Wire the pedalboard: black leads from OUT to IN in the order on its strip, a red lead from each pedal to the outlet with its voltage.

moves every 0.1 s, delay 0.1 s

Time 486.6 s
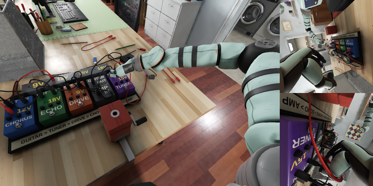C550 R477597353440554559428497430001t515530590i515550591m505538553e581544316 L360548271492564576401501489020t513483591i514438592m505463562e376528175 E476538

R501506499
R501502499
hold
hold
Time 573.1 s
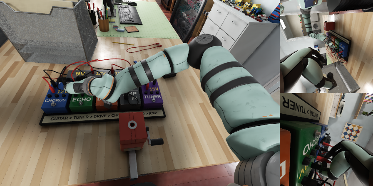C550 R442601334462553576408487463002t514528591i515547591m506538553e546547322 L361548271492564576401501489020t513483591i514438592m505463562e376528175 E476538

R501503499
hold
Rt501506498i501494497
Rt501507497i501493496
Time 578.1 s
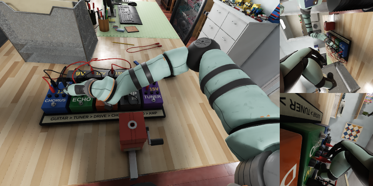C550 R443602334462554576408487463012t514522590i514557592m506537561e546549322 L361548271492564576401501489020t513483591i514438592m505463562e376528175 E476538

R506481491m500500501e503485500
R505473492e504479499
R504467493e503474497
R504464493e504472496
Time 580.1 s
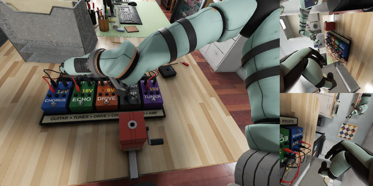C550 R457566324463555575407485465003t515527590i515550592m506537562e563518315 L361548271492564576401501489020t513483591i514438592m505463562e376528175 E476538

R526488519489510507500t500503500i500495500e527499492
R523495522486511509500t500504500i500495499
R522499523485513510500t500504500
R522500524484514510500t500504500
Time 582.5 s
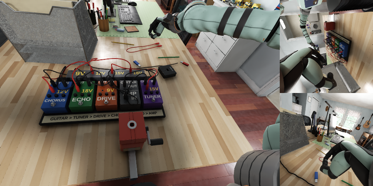C550 R515567383444583507486482597000t514533590i516542591m506537558e594526304 L360548271492564576401501489020t513483591i514438592m505463562e376528175 E476538

R508513520490509506500
R500520519493507504500e482508514
R493525517496505503500e480510515
R491530513e480514515
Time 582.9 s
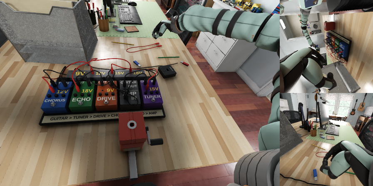C550 R518574393436577502500498600000t514533590i516542591m506537558e589529308 L360548271492564576401501489020t513483591i514438592m505463562e376528175 E476538

R491534509
R494534505500500500500
R498534502
R501533500
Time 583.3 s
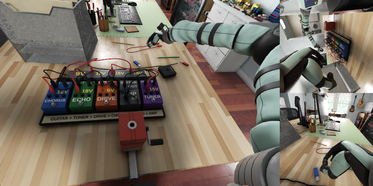C550 R515591397436577501502500600000t514533590i516542591m506537558e582538314 L360548271492564576401501489020t513483591i514438592m505463562e376528175 E476538

R503532499
R504527499
R503521499
R502514498
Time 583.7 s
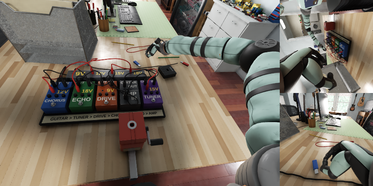C550 R516604398436576501502500600000t514533590i516542591m506537558e581546315 L360548271492564576401501489020t513483591i514438592m505463562e376528175 E476538

R502508498
R501503499
hold
hold
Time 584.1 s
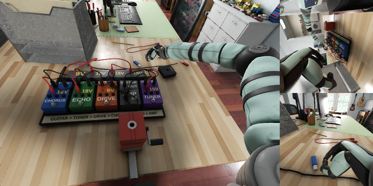C550 R516608398436576501502500600000t514533590i516542591m506537558e581547316 L360548271492564576401501489020t513483591i514438592m505463562e376528175 E476538

hold
hold
hold
R500498498
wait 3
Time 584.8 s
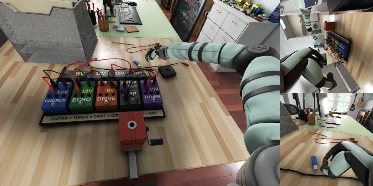C550 R516608398436577502502500600000t514533590i516542591m506537558e581547316 L360548271492564576401501489020t513483591i514438592m505463562e376528175 E476538

R499506498
R497515498
R496520498
R495522498
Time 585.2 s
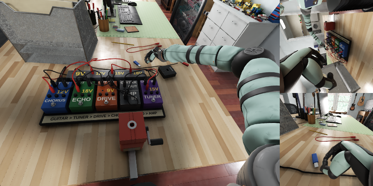C550 R515613398436576502502500600000t514533590i516542591m506537558e580549316 L360548271492564576401501489020t513483591i514438592m505463562e376528175 E476538

R496520498
R496517498
R494512499
R492506500
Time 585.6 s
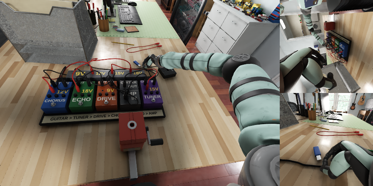C550 R513622397436576501502500600000t514533590i516542591m506537558e577556317 L360548271492564576401501489020t513483591i514438592m505463562e376528175 E476538

R490502500
R488499500
R487498501
R489498501
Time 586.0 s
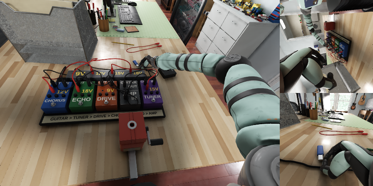C550 R507623398436577502502500600000t514533590i516542591m506537558e571557319 L360548271492564576401501489020t513483591i514438592m505463562e376528175 E476538

R490497500t501506497i501494496
R493494500t503517490i503485489e489494503
R500489498t505524482i505479481m500500498e497489502
R508482497t505525480i505479479e507487499
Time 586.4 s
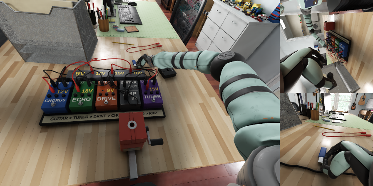C550 R504621398436576502502500600000t514534590i517541591m506537557e569554319 L361548271492564576401501489020t513483591i514438592m505463562e376528174 E476538

R515473497m500500497e515483496
R517467496t505523482i505480481e518482495
R517470496t504519485i504483485m500500498
R514474497t503514489i503488489m500500498
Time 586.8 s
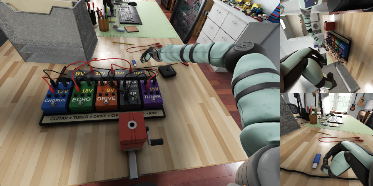C550 R510610398436576502503500600000t514535590i516541591m506537555e574547318 L360548271492564576401501489020t513483591i514438592m505463562e376528174 E476538

R508484497t502511492i502491492m500500498
Rt502509494i502493494m500500498
Rt501506496i501495496m500500498
Rt501500498i501500499m500501498
R500497499t501499499i501501500m500501500
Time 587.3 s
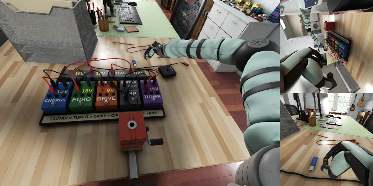C550 R513606398436577502502500600000t514535590i516542591m506537552e579544316 L360548271492564576401501489020t513483591i514438592m505463562e376528175 E476538

R502493498t500499499m500501502
R505487498m500500504
R509477497t501505497i501496497m500499504
R513467496t503514491i503487490m500499503
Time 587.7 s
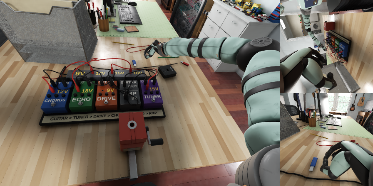C550 R514603397436577502502500600000t514533589i517543591m506538553e580543316 L360548271492564576401501489020t513483591i514438592m505463562e376528174 E476538

R516461492t505521483i504481482m500500501
R520459487t504518486i504484486m500500498
R523460481t504514490i504488490e524478482 Le498499503
R524464476t503510493i503491493m500500498
